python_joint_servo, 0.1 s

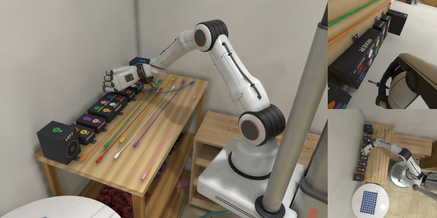R joints 17 44 87 -64 -66 -9, 867 -35 959, 93 5 -36, -5 100 -1, 0, tips 23 51 155, 26 77 157, 10 64 89, -15 61 80, -31 59 72. Torso joints 503. Base. Camera -112 773 1620, 50 -67 -55, -80 -60 1
arm.servo_j([0.301, 0.771, 1.524, -1.122, -1.148, -0.153])
arm.gripper.move(0.000)
arm.move_thumb(0.023, 0.051, 0.155)
arm.move_index(0.026, 0.077, 0.157)
arm.move_middle(0.010, 0.064, 0.089)
arm.move_ring(-0.015, 0.061, 0.080)
arm.move_little(-0.031, 0.059, 0.072)
torso.move(0.503)
base.move(0.000, 0.000, 0.000)

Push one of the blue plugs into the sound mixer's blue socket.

arm.servo_j([0.300, 0.768, 1.529, -1.121, -1.144, -0.154])
arm.move_thumb(0.027, 0.069, 0.146)
arm.move_index(0.030, 0.061, 0.147)
arm.move_ring(-0.015, 0.061, 0.079)
arm.move_little(-0.031, 0.060, 0.072)
